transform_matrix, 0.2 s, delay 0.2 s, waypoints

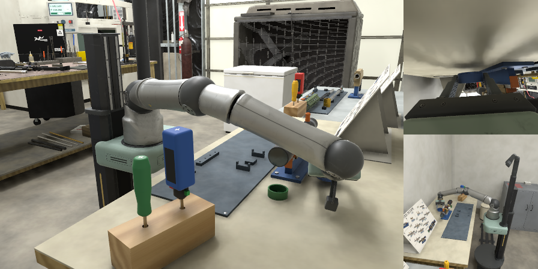R 677 -17 26, -21 84 -50, -97 -25 0, 58. Base. Camera 785 -859 378, -48 82 -30, 87 50 -2
matrix: 0.129 -0.968 -0.214 0.677 -0.484 -0.250 0.838 -0.017 -0.865 -0.004 -0.501 0.026; gripper: 0.058
base: 0.000 0.000 0.000

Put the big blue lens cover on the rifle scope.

matrix: 0.139 -0.967 -0.215 0.671 -0.485 -0.256 0.836 -0.023 -0.863 -0.012 -0.504 0.074; gripper: 0.048
